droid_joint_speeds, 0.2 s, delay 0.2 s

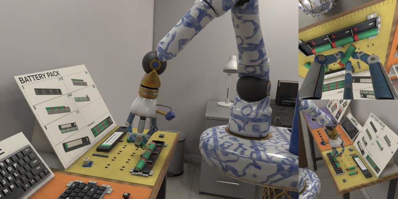R joints -62 22 -37 122 17 32 -25, 428 190 62, 17 1 -98, 76 63 14, 21, tips 0 -21 147, 15 9 146, -15 9 146. Torso joints 521. Camera 256 968 378, 17 -96 -22, -98 -18 3

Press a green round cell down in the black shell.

[-0.69, 0.55, -0.38, -0.25, 0.13, 0.32, 1.53, 0.96, 0.000, 0.000, 0.000, 0.000, 0.000, 0.000, 0.000, 0.000, 0.000, 0.000]
